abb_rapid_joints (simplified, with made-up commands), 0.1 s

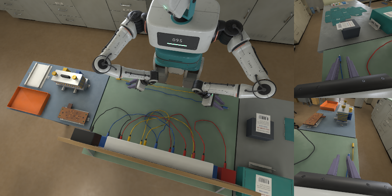R joints 91 23 -130 126 78 -101 17, 274 -288 75, 1 -70 -71, -100 -1 -1, 28. L joints 78 40 -120 128 59 -113 2, 293 337 65, 6 71 -70, 100 -9 0, 28. Torso joints 388. Base. Camera 696 62 1096, -32 -19 -93, -25 96 -11
T_ROB_R: MoveAbsJ [90.6,22.8,-130.1,126.2,78.1,-101.3,17.2], v10, fine, tool0;
T_ROB_R: g_MoveTo 27.6;
T_ROB_L: MoveAbsJ [78.4,40.1,-120.2,127.7,59.0,-112.6,1.6], v10, fine, tool0;
T_ROB_L: g_MoveTo 27.6;
Set_torso [388.0];
Set_base [0.0,0.0,0.0];

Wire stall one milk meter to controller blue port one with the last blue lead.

T_ROB_R: MoveAbsJ [87.2,22.8,-132.8,128.1,75.1,-100.3,22.0], v300, fine, tool0;
T_ROB_L: MoveAbsJ [79.4,39.3,-122.6,126.1,62.0,-109.7,5.1], v150, fine, tool0;
Set_torso [386.8];
Set_base [-0.1,0.0,0.0];
